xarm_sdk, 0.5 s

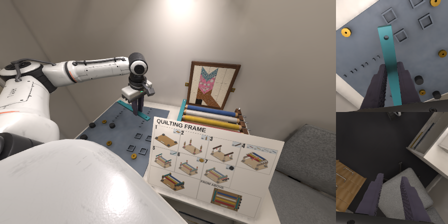R 319 -362 324, 0 0 -100, 61 79 1, 34. L 378 467 176, -1 26 -97, -100 -3 0, 21. Base. Head 40 40. Camera 135 55 552, 58 49 -64, 64 -76 0
right.set_servo_cartesian([319.4, -362.1, 323.7, 179.7, 0.1, 142.1])
right.set_gripper_position(227)
left.set_servo_cartesian([378.4, 467.3, 175.8, 179.9, 14.8, -88.2])
left.set_gripper_position(138)
base.move(0.0, 0.0, 0.0)
head.move(40.1, 40.1)

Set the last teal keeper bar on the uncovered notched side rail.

right.set_servo_cartesian([319.9, -361.6, 323.5, 179.7, 0.1, 142.1])
left.set_servo_cartesian([378.8, 466.8, 175.7, 180.0, 14.9, -88.1])
left.set_gripper_position(0)
base.move(0.0, 0.0, -11.6)
